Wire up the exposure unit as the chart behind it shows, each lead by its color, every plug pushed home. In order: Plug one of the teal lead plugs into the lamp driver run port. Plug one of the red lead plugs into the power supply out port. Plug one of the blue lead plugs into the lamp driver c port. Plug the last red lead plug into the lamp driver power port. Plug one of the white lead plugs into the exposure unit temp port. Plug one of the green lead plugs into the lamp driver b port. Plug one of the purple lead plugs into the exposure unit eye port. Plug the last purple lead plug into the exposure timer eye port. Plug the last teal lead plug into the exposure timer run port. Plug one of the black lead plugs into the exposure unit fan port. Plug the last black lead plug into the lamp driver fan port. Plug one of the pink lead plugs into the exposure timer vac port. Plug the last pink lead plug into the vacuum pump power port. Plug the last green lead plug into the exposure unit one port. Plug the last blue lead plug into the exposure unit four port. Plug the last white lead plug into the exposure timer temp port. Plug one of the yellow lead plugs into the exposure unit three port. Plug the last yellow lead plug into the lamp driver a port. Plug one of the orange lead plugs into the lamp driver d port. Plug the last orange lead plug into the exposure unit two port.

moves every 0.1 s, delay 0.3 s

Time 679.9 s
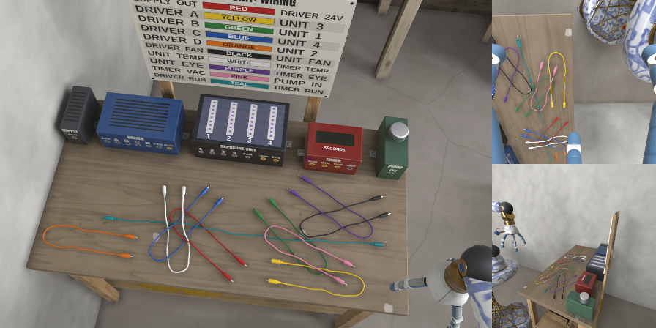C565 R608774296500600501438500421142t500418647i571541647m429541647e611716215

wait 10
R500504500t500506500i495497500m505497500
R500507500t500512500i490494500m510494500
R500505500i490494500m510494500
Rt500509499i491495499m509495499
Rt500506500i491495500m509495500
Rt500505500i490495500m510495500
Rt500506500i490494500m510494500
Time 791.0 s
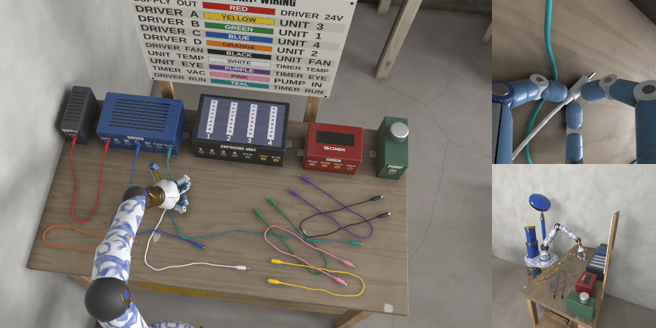C565 R456864391540582542591472469014t500485632i513507633m488507633e429775293

Rt500500499i499500500m502499499
Rt500503498i496498497m505497496
R501501500t500505497i494497496m507496494
R501497500
R501493500m507496495
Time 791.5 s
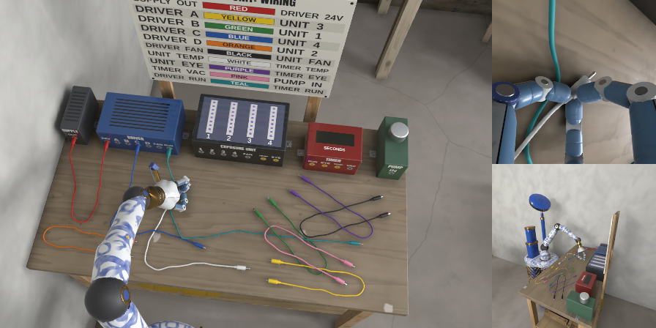C565 R456864391540582542591472469008t500487633i510506633m491505634e429775293

R501491500t500505497i496497498
R500489500i497498499
R500487500
R500485500
R500485500
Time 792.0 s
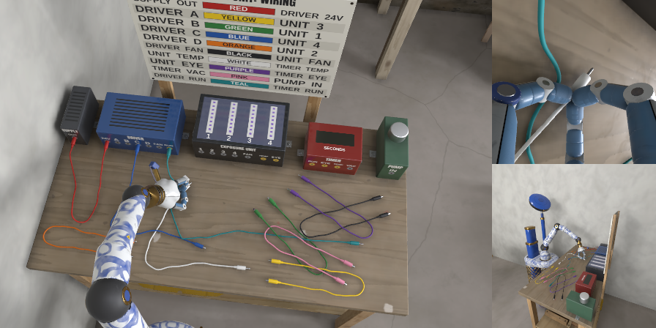C565 R456861391540582541591471469002t500489632i506503630m493505633e430774292

R500490500
hold
hold
hold
R508490500499497501500t500505497i495498497m508494494
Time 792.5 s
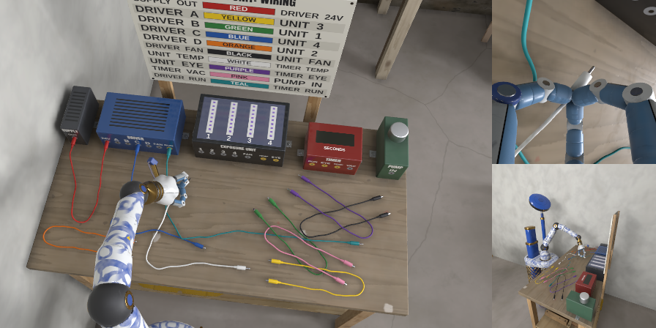C565 R456854391540582541591471469002t500489633i506503631m493505633e431773290

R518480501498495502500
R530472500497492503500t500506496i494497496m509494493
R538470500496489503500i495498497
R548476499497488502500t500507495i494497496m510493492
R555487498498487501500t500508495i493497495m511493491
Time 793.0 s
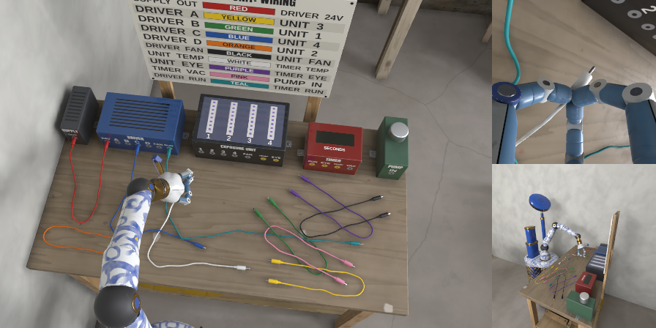C565 R463847391535584542593473477001t500489633i506503630m493505633e439769288

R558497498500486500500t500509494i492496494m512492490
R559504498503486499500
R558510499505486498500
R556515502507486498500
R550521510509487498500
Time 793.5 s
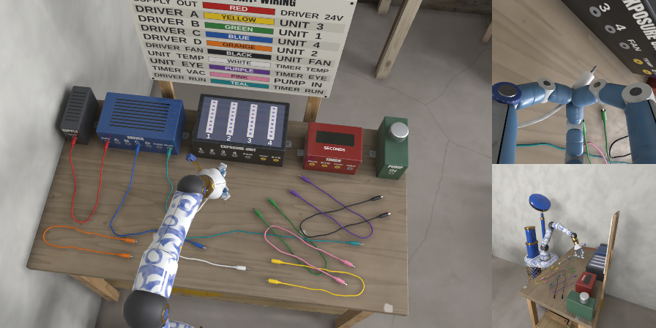C565 R493841390523585548596473502001t500490633i506503630m493505633e455767286

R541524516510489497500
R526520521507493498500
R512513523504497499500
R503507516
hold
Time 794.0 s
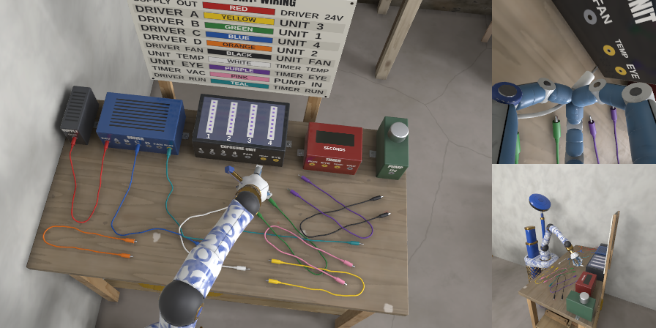C565 R518852398515576563593468518001t500490633i506503630m493505633e472772292

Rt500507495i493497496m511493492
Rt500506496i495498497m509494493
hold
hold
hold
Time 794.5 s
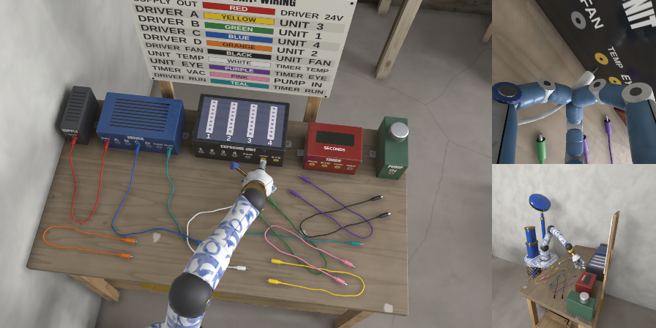C565 R518853401515575564593467518001t500490633i506502630m493505633e474774295

R499499500
hold
hold
hold
hold
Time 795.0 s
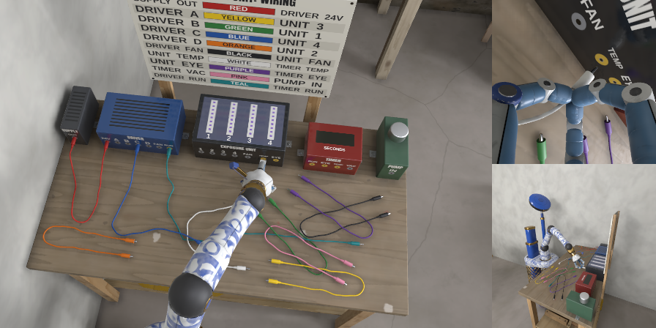C565 R518852401515575564593467518001t500490633i506502630m493505633e474774295

R500498504498498501500
R501497507496496501500
R503501507
R503503506499499500500
R503503504
R501501503
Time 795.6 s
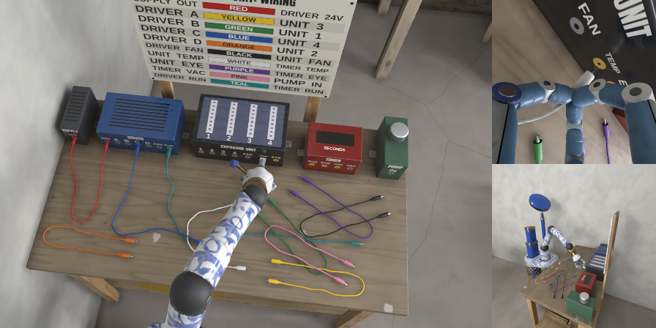C565 R518852403512578562592469522001t500490633i506502630m493505633e475776298

R500499504
R500499505i494498497
Rt500507495i493497496m511493492
Rt500508495i492496495m512493491
Rt500509494i492496494m513492490
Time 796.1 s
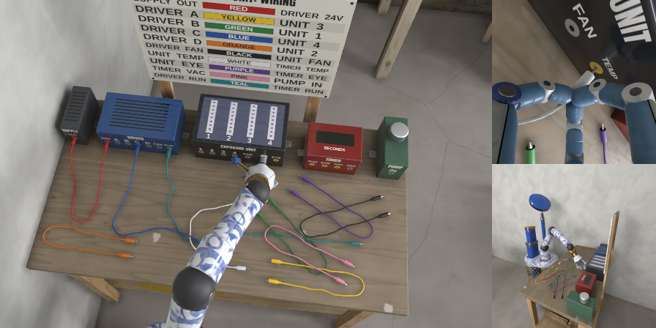C565 R519853405511578561592469523001t500490633i506502630m493505633e475777299

hold
Ri491496494
R500500504
R500500507
R501500508
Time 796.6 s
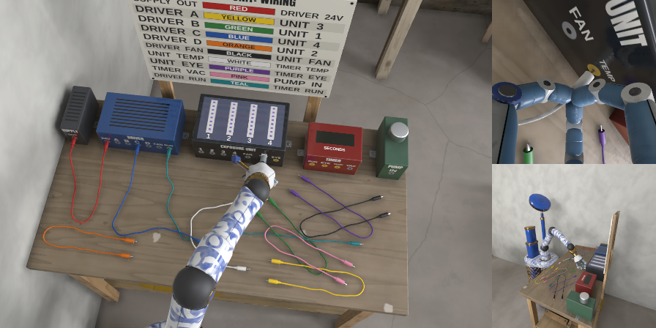C565 R519853406512578562592469523001t500490633i506502631m493505634e475777300

R501500510
R501500511
R501501512
hold
hold
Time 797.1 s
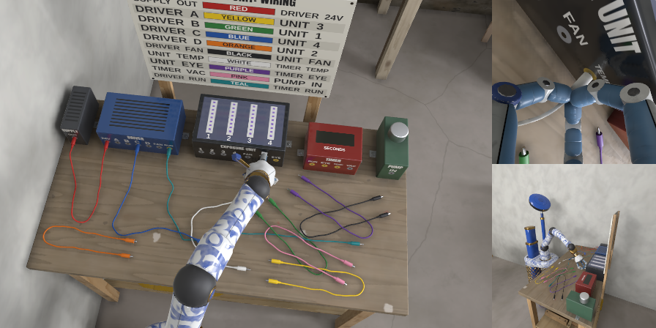C565 R519852408511578561592469523001t500489633i504501630m492503634e476779302

R500501505
R500501502i493497495
R499501500t500507495i497499497m510496492
R499501499t500501497i503503500m502501496
R499501499t500496499i508506502m496504498
